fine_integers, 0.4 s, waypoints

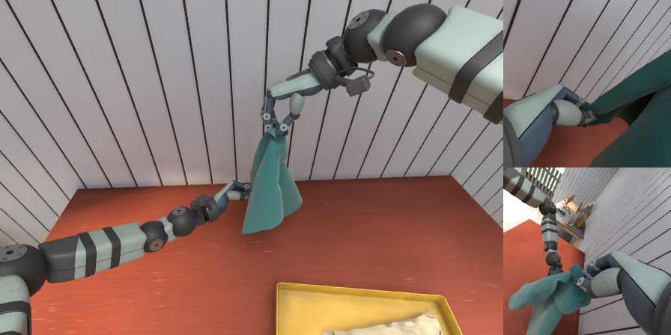R 522 -71 1288, -12 19 -97, 31 94 14, 0, tips 19 35 103, 18 48 105, 6 45 104, -11 41 102. L 567 -42 1057, -9 -99 -8, -100 10 0, 0, tips 12 -36 105, 18 -41 105, 4 -41 106, -11 -38 102. Base. Head -3 42. Camera 139 -5 1541, 74 -4 -67, -5 -100 0
52156,-7141,128790,-4592,-29447,-2487,0,1865,3505,10304,1832,4756,10545,622,4450,10434,-1097,4054,10194,56734,-4184,105733,11949,-13168,11025,0,1234,-3560,10509,1785,-4087,10511,356,-4119,10624,-1072,-3829,10239,0,0,0,-536,7331

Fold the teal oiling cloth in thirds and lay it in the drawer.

52145,-7341,128590,-4979,-29393,-2513,0,1824,6870,8087,1592,2507,9386,410,3489,9885,-1093,4125,10185,56555,-3774,105933,12099,-13415,10951,0,1896,-7660,7769,1477,-1727,9123,448,-2654,9747,-1071,-3821,10239,-24,1,0,-554,7327
